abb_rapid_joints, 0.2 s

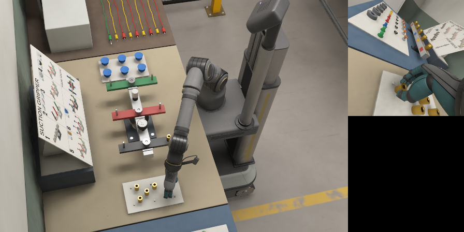R joints -37 30 25 83 -19 33 10, 365 470 854, 0 0 -100, 54 84 0, 16, tips 12 25 105, 20 54 106, 6 53 106. Torso joints 390. Base. Camera 602 1211 2491, -17 -54 -82, -97 23 5
MoveAbsJ [-37.2,30.2,24.6,83.4,-19.4,32.8,10.2], vmax, fine, tool0;
g_MoveTo 15.7;
Set_thumb [12.4,25.1,104.5];
Set_index [19.6,53.5,105.6];
Set_middle [5.7,53.2,105.8];
Set_torso [389.9];
Set_base [0.0,0.0,0.0];

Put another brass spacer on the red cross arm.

MoveAbsJ [-37.2,30.2,24.5,83.6,-19.4,32.5,10.3], vmax, fine, tool0;
g_MoveTo 0.0;
Set_thumb [12.4,29.1,104.5];
Set_index [19.6,47.5,105.6];
Set_middle [5.7,47.2,105.8];
Set_base [0.0,-0.1,0.0];
